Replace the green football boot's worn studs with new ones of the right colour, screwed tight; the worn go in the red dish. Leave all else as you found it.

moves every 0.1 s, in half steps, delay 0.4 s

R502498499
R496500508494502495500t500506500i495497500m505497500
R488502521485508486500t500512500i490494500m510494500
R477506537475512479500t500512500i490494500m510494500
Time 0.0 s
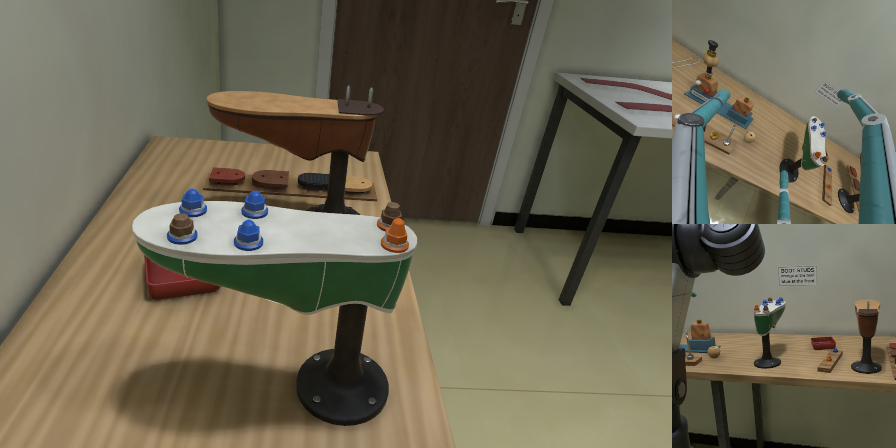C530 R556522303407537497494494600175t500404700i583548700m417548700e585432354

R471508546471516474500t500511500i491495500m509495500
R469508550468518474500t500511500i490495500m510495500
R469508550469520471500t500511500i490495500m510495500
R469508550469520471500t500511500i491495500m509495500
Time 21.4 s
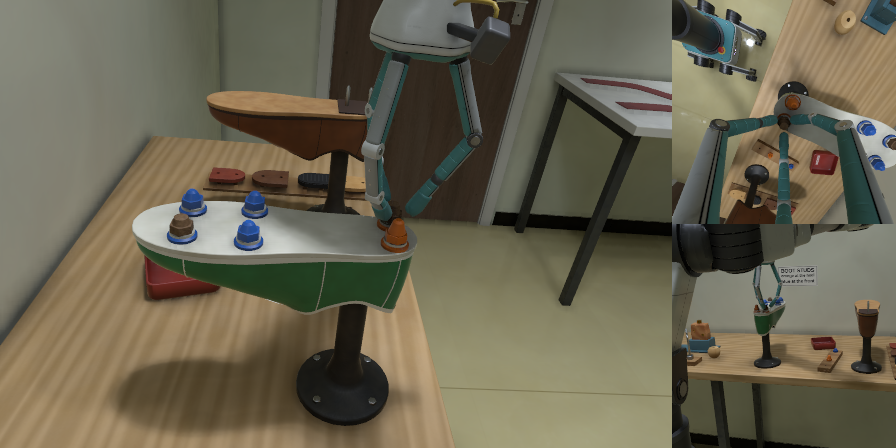C530 R520557363500600500402500518023t500482699i516509699m484509699e559486443

R502498499500642500500e504490502
R503498498500640500500
R503498498500640500500
R503496498500640500500e504484499
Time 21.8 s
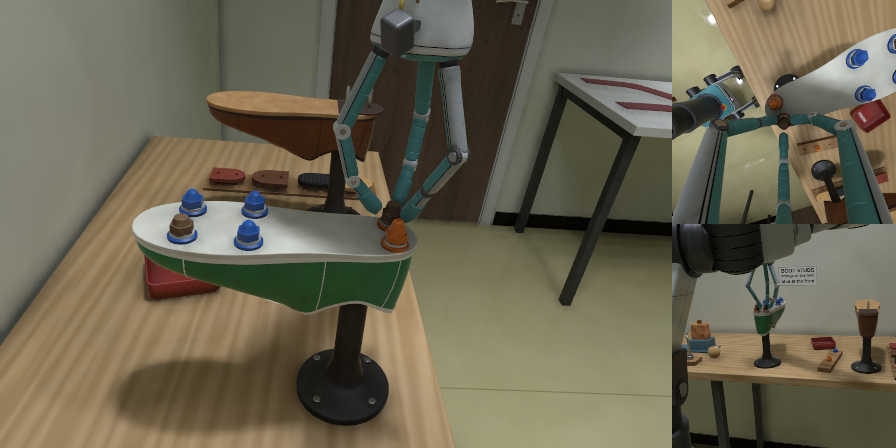C530 R520557363500600500457500590024t500481699i516509699m484509699e559484442

R503498498500640500500
R503498498500640500500
R503498498500640500500
R502498499500640500500
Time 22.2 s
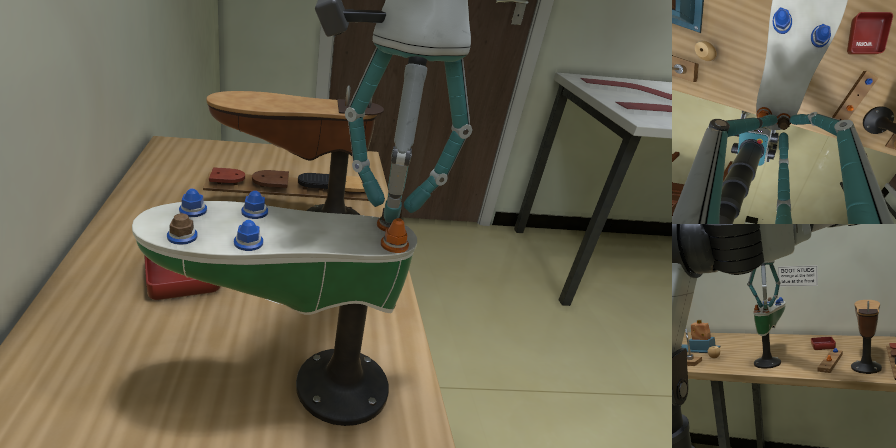C530 R520557363500600500538500592024t500481699i516509699m484509699e559481442

R502498499500640500500e503486498
R502496499502640499500
R503496498500640500500
R503498498500642500500e504486499
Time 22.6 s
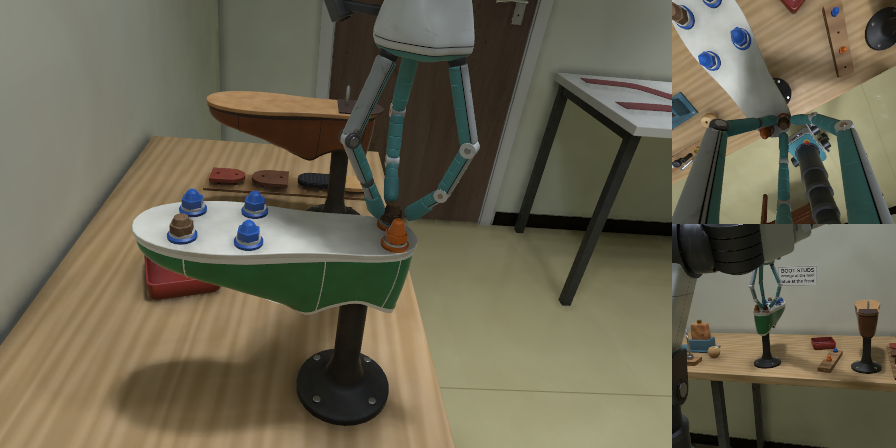C530 R520558363500600500590500543024t500481699i516509699m484509699e560479442

R502498499500642500500
R502496499500640500500t500502500i499500500m502499500
R503498498500640500500t500508500i494497500m504498500e505482496
R503498498500632500500t500504500i492496500m504498500
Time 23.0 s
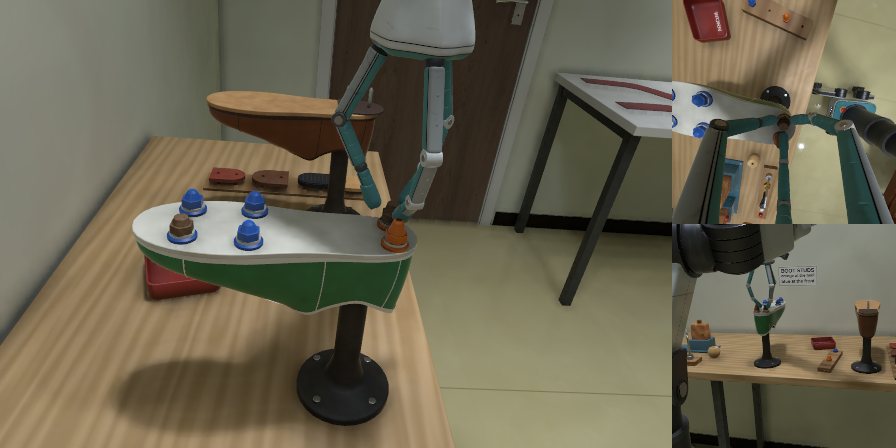C530 R520558362500600500593500462024t500481699i516509699m484509699e560477441

R503498498500594500500t500504500i497498500m504498500
R502496499500550500500t500504500i501500500m504498500
R502498499i501501500m504498500
R502498499500496500500t500503499i494497499m505497498
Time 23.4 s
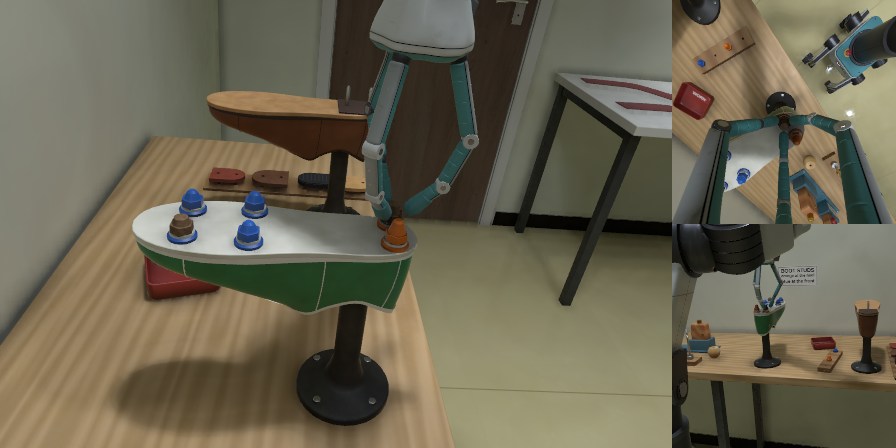C530 R520558363500600500534500406016t500486699i513507699m486508699e561474441

R503498498500454500500t500508496i486492495m511492495
R503498498500408500500t500514494i479489492m519488491
R502498499500374500500t500512495i484491493m517491492
R502498499500364500500t500509497i489492495m514494494e498518507
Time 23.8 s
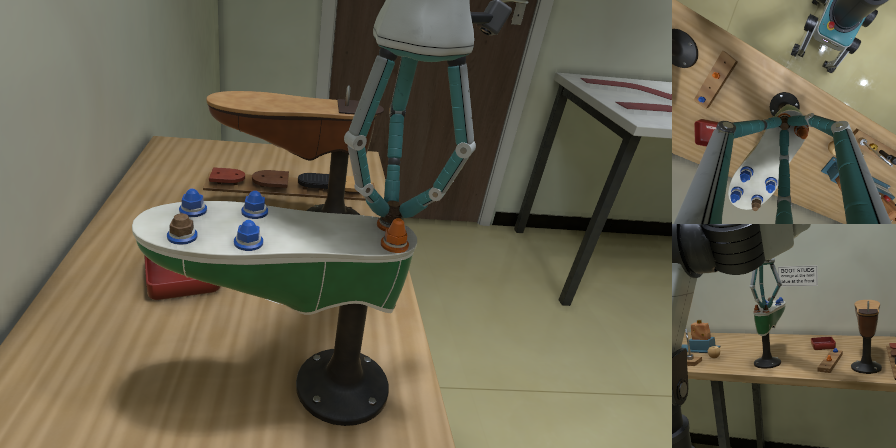C530 R520557363500600500503500400011t500489700i511506699m490507700e561472440

R502498499500362500500i490491495m515495494
R503496498501360502500
R503498498501360502500t500510496i488490494m516494494
R503498498501360502500t500509497i489491495m515495495e497516502
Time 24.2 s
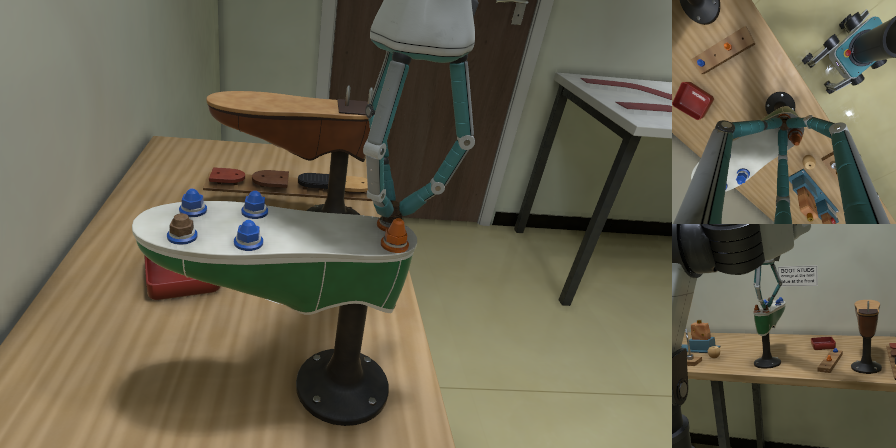C530 R520557363500600500561499421008t500490698i508506699m489504699e561475441

R503498498500360500500i489491495
R503496498500360500500
R503498498500360500500t500510496i488490494m516495494
R503498498500360500500t500509497i489491495m514496495e499514506
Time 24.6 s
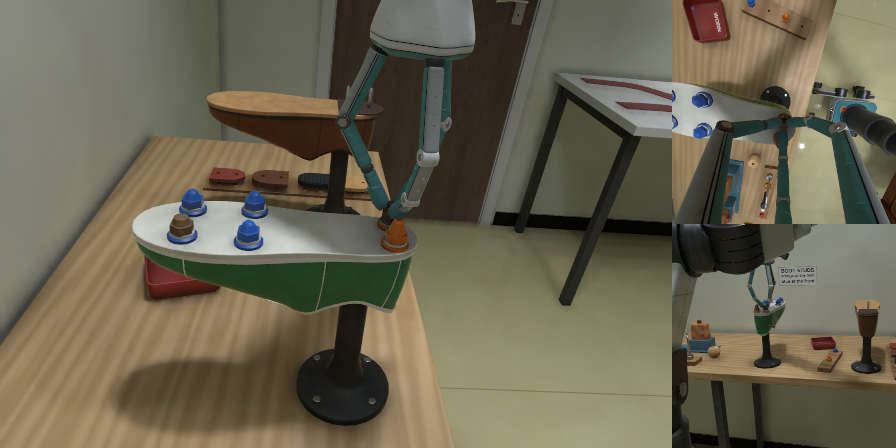C530 R520557363500600500600500492009t500490698i509506699m489504699e560478441

R503498498500360500500
R503496498500360500500i489491495
R503498498500360500500
R502498499500360500500e499516506
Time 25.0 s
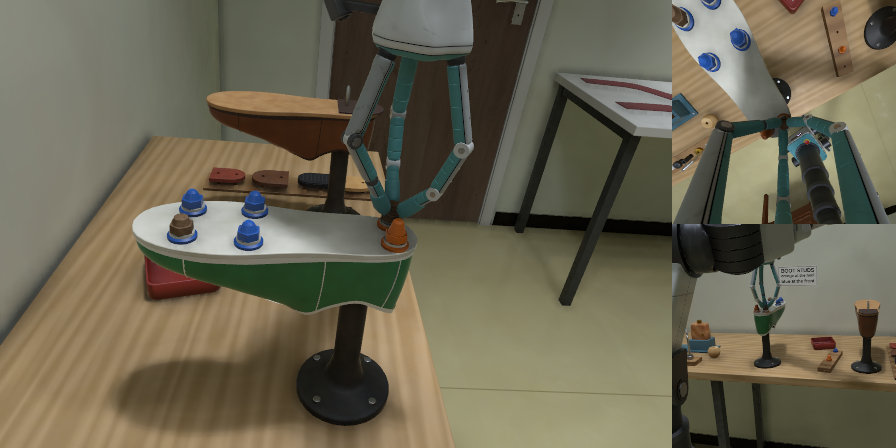C530 R520557363500600500580500560009t500489698i509505699m490504699e560480442

R504498499500360500500i489490495m514495495
R503496500500362500500t500511496i487489494m516494494
R503498500500362500500t499509497i489490495m514495495e501510504
R502498499500360500500m513495495
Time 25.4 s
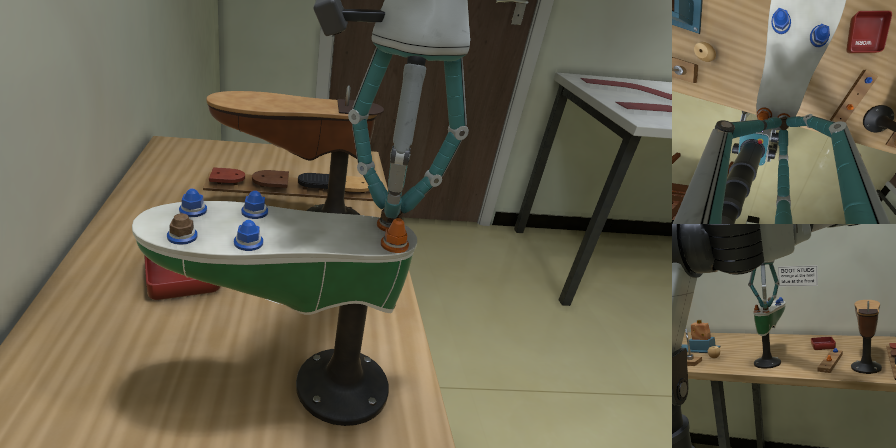C530 R520557362500600500509500600009t500489699i509505699m490505699e559482442

R503498498500360500500i488491495
R503498498500360500500t499511496i485490493m514494494
R503498498500360500500i487490494e500510503
R503498498500360500500t499509497i488491494m512495495
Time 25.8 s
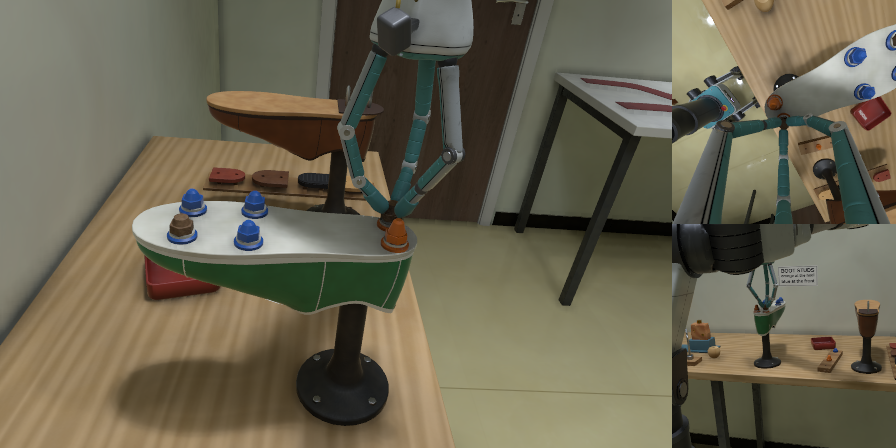C530 R520557363500600500433500574009t500489699i510504699m491505699e559484442

R502496499500360500500t499510497i487490494m514494495
R502496499500368500500t500507498i491493496m510496496
R502496499500402500500t500502499i497497499m503498499
R503498500500444500500t500499500i501500500m499500500
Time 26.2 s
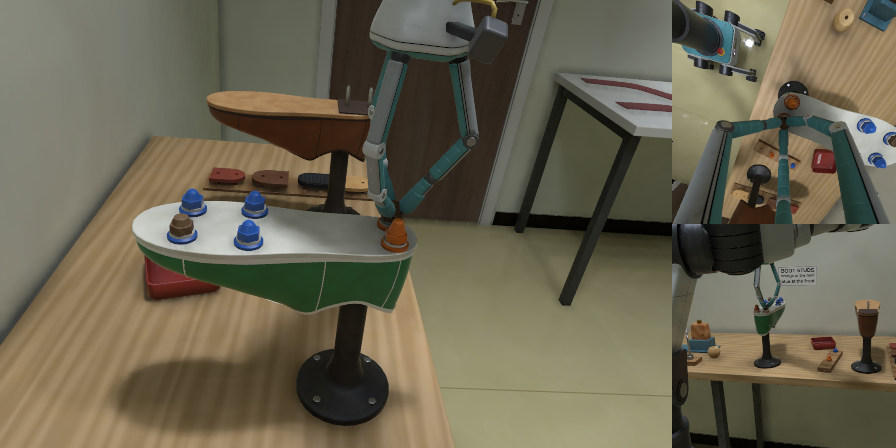C530 R520557362500600500401500489009t500489698i510505699m490505699e558486442

Rt500499500i501501500m499501500
Rt500498500i502501500m499501500
R503498498t500498500i502500500m498502500
Rt500496500i503501500m497502500
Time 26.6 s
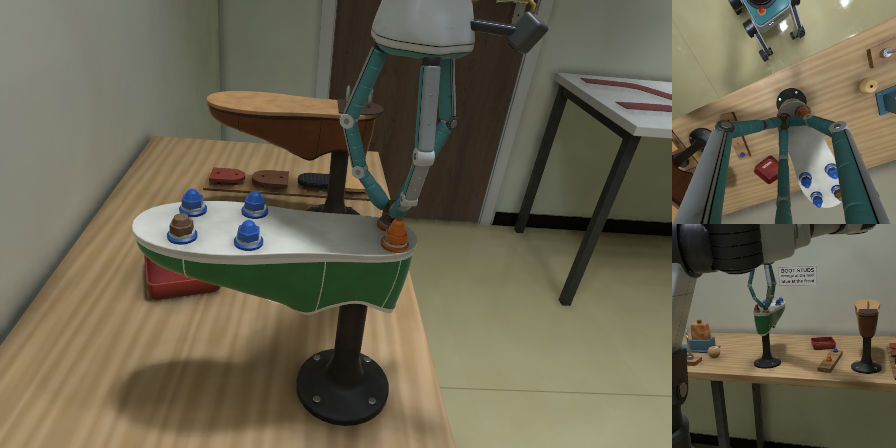C530 R520557362500600500426500433011t500488699i511505699m489505699e558488443

Rt500498500
Rt500498500i503502500m497502500
R503496498500506500500t500498500
R503498498500542500500e504492502
R502498496500584500500t500498501i500501500m499501500
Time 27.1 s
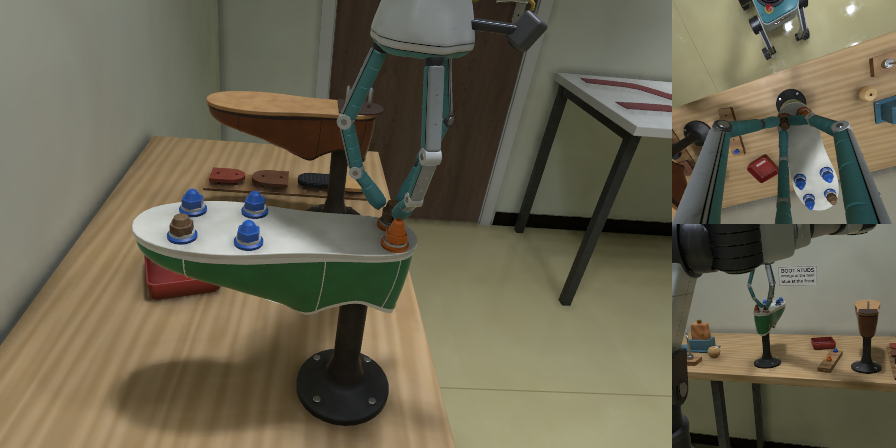C530 R520557363500600500428500431018t500485699i514507699m487507699e558488443

R502498496500616500500
R502498496500628500500
R502498499500630500500e503492500
R502498499500630500500
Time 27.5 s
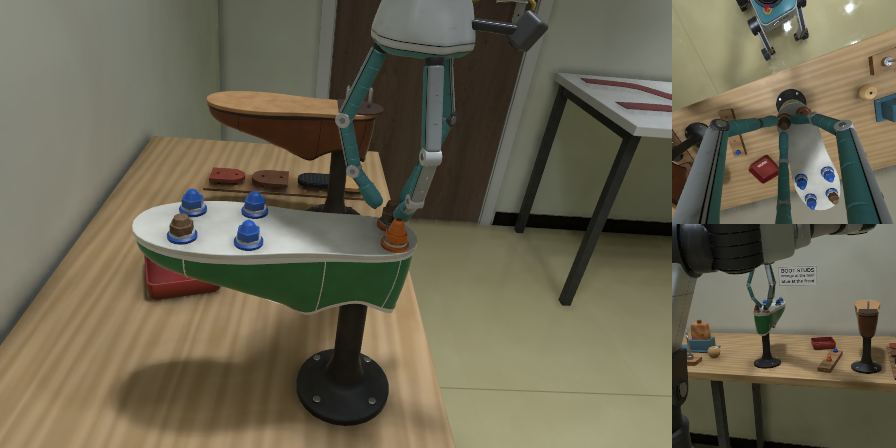C530 R520557363500600500424500436023t500483699i516508699m484508699e558488443

R502496499501630502500
R503498498500630500500
R503498498500630500500e504490502
R503498498500630500500
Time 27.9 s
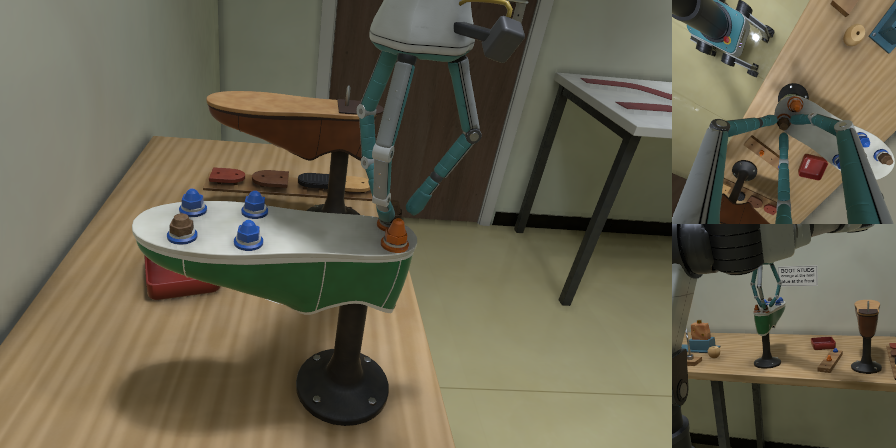C530 R520557362500600500400500502024t500481700i516509699m484509699e558486442

R503496498500630500500
R503496498500630500500
R503498498500630500500e504490502
R502498499500632500500
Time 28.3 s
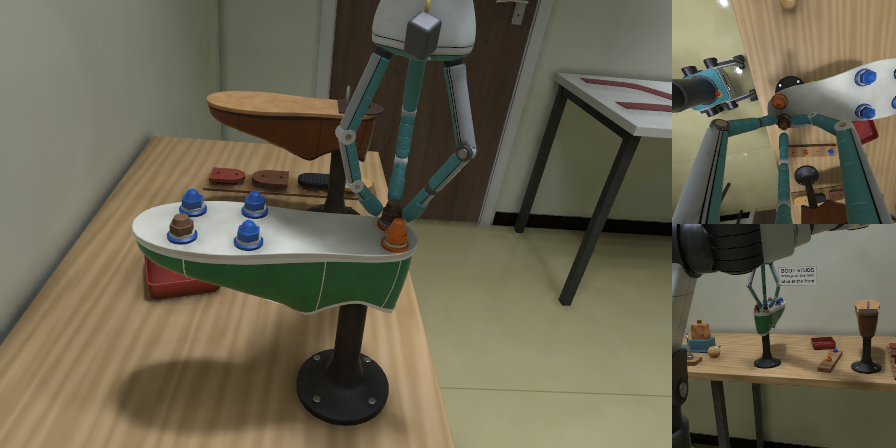C530 R520557362500600500430500571024t500481700i516509699m484509699e559484442

R503498498501632502500
R503498498500630500500
R503498498500630500500e504490502
R502498499500630500500
